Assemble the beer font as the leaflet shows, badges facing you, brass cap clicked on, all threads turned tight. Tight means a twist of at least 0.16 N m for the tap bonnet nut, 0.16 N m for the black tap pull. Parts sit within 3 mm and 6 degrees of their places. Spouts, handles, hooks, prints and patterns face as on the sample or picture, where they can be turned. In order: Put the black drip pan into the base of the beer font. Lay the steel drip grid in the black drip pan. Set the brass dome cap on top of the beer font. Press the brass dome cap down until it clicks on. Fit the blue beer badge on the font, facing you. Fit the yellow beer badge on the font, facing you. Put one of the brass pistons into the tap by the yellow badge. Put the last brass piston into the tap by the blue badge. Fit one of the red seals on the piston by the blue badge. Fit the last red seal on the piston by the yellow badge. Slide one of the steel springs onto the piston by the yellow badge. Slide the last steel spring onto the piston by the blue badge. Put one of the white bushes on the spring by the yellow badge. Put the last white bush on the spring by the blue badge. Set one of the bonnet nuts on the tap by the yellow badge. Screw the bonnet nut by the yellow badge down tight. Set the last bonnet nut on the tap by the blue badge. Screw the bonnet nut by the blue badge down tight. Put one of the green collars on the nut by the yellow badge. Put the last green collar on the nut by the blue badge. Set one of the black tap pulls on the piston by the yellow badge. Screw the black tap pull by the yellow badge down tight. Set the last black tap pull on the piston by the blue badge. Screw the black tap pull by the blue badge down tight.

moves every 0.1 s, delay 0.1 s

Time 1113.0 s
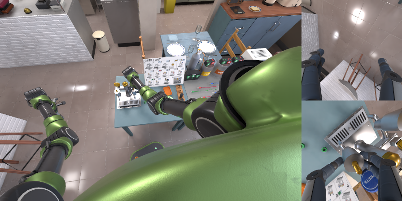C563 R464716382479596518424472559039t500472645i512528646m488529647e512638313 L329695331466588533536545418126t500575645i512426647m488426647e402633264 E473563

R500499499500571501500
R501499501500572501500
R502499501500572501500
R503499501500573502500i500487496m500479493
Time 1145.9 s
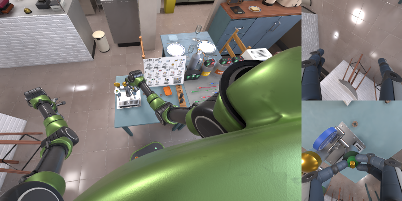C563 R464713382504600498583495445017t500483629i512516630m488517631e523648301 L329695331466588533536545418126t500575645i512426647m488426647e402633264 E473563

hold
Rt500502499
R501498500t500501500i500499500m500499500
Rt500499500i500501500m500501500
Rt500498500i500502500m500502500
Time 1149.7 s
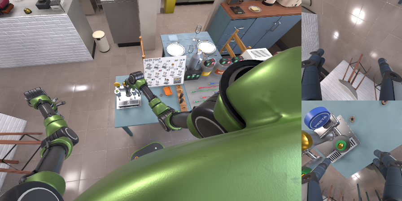C563 R466706372506600498594494466098t500442646i512558647m488557647e527651295 L329695331466588533536545418126t500575645i512426647m488426647e402633265 E473563

R518505499499460498500t500511500i500489500m500489500
R523506500500458498500t500511500i500489500m500489500
R529508501500458497500t500511500i500489500m500488500
R535508502501458497500t500511500i500489500m500488500
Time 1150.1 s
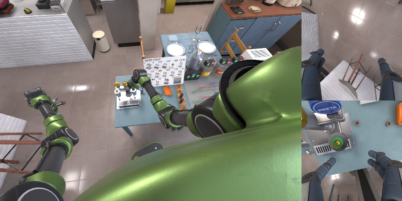C563 R473709372509600501599491514071t500455646i512544647m488543647e528650298 L329695331466588533536545418126t500575645i512426647m488426647e402633264 E473563

R541510503501458497500t500511500i500488500m500488500
R548511505501458497500t500501500i500499500m500499500
R553512506502458497500t500509498i500493499m500493499
R558512507504460498500t500504500i500496500m500496500
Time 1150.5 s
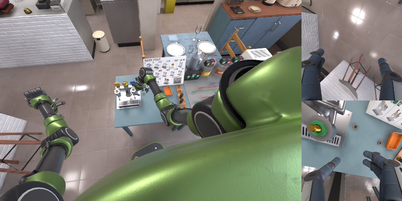C563 R491713374509599509575487565051t500466645i512535647m488533646e531650301 L329695331466588533536545418126t500575645i512426647m488426647e402633264 E473563

R562512507507462498500t500505500i500495500
R564512507511464498500t500506499i500495499m500495499
R565511507515464497500t500516496i500488498m500488498
R565511507514464495500t500499500i500499500m500501500
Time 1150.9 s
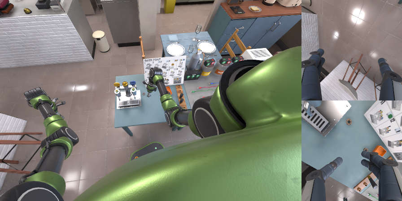C563 R510717376505597522544478587037t500474644i512528646m488527646e537652296 L329695331466588533536545418126t500575645i512426647m488426647e402633264 E473563

R565511508512462494500m500504501
R565511509508461492500
R565511509503460491500
R565511509498460492500
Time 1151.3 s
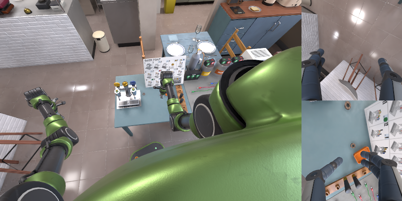C563 R535722380497595533493467594044t500468645i512530646m488530647e542654292 L329695331466588533536545418126t500575645i512426647m488426647e402633265 E473563

R565510509493460493500
R564510509491460495500
R562510508491460496500
R558510507495459498500
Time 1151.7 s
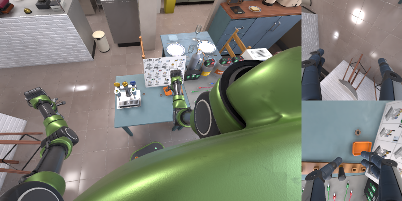C563 R554725382489597521454477585045t500468645i512530646m488530647e547651300 L329695331466588533536545418126t500575645i512426647m488426647e402633264 E473563

R553509505499458499500
R547508504502458500500
R540507503503458500500
R532506502502458501500
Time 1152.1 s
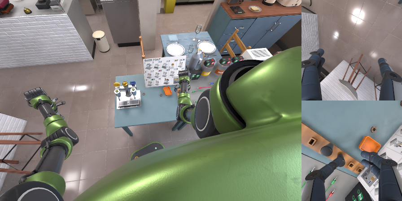C563 R571728383480597512418476553045t500468645i512530646m488530647e552650303 L329695331466588533536545418126t500575645i512426647m488426647e402633264 E473563

R525505501502458501500
R518504501501459501500
R512503500501462501500
R506502500501471501500
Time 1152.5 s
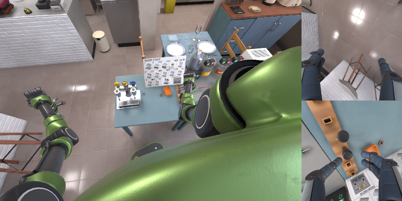C563 R578730383473596500404473502045t500468645i512530646m488530647e554650303 L329695331466588533536545418126t500575645i512426647m488426647e402633264 E473563

R503502499501480501500
hold
hold
hold
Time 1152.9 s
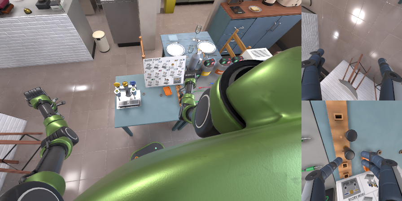C563 R579731383473596497404473490045t500468645i512530646m488530647e555650303 L329695331465588533536545418126t500575645i512426647m488426647e402633265 E473563

R500499499500500500500
hold
R500500499
R499504500
R498509500
R498515500
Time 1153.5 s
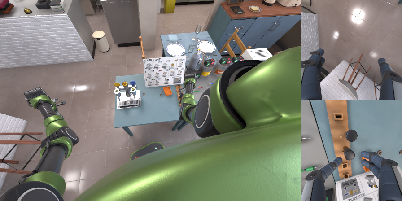C563 R579732383473596497404473490045t500468645i512530646m488530647e555649303 L329695331466588533536545418126t500575645i512426647m488426647e402633265 E473563

R499520500
R500523500
R500523499
R500519499
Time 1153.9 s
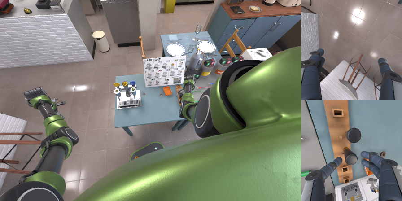C563 R578740384473596497404472490045t500468645i512530646m488530647e556648307 L329695331466588533536545418126t500575645i512426647m488426647e402633264 E473563

R500515498
R500508499
hold
hold
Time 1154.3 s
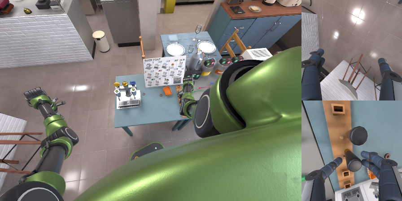C563 R578744383473596497404473490045t500468645i512530646m488530647e556647309 L329695331465588533536545418126t500575645i512426647m488426647e402633264 E473563

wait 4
R499500499
hold
hold
hold
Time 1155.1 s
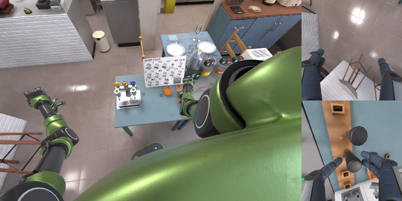C563 R578745383473596497404473490045t500468645i512530646m488530647e556647309 L329695331466588533536545418126t500575645i512426647m488426647e402633264 E473563

R501499499t500504500i500496500m500496500
R502499499t500505500i500495500m500495500
Rm500495500
Rt500505500i500495500m500495500
Rt500504500i500495500m500495500
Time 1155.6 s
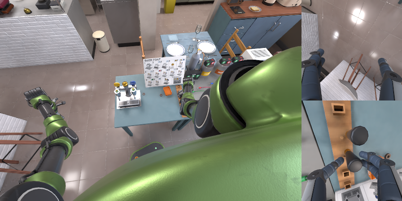C563 R578745384473596497404473490033t500474645i512524646m488524647e556646309 L329695331465588533536545418126t500575645i512426647m488426647e402633264 E473563

Rt500504500m500495500
Rt500504500i500496500m500495500
Rt500504500i500496500m500495500
Rt500504500i500496500m500495500
